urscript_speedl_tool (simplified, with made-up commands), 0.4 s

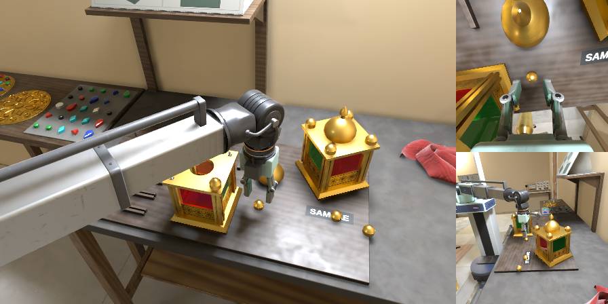R 38 591 506, 0 100 0, 91 0 -41, 42. Camera 659, -4 67 74, 100 6 0

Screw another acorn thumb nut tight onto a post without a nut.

speedl(in_tool([0.001, 0.000, 0.004, 0.00, 0.00, 0.00]), a=5)
rq_move(143)
